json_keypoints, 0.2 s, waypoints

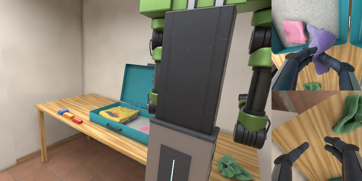R 471 -228 203, 9 0 -100, -94 34 -8, 38, tips 0 -28 146, 12 27 146, -12 27 146. L 443 349 250, 0 0 -100, 97 -26 0, 3, tips 0 13 142, 12 -5 144, -12 -8 145. Base. Camera -706 -159 636, 80 55 -23, 57 -82 6
{"right": {"points": [460.2, -228.5, 322.0, 497.8, -237.8, 204.9, 443.7, -218.4, 200.1], "thumb": [0.0, -27.9, 145.6], "index": [11.5, 27.0, 146.3], "middle": [-11.5, 26.7, 146.5]}, "left": {"points": [443.2, 349.3, 369.5, 454.3, 345.9, 249.6, 432.4, 351.7, 249.5], "thumb": [0.0, 13.2, 141.9], "index": [11.5, -5.4, 144.0], "middle": [-11.5, -7.6, 144.6]}, "base": [0.0, 0.0, 0.000]}

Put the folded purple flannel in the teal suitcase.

{"right": {"points": [460.2, -228.6, 322.0, 497.8, -237.9, 204.8, 443.7, -218.5, 200.1], "thumb": [0.0, -27.1, 145.5], "index": [11.5, 26.7, 146.2], "middle": [-11.5, 26.9, 146.4]}, "left": {"points": [432.1, 382.0, 350.2, 439.5, 381.4, 230.0, 419.5, 382.6, 230.4], "thumb": [0.0, -9.7, 129.9], "index": [11.5, 11.6, 134.5], "middle": [-11.5, 12.4, 134.4]}, "base": [0.1, 0.0, 0.000]}
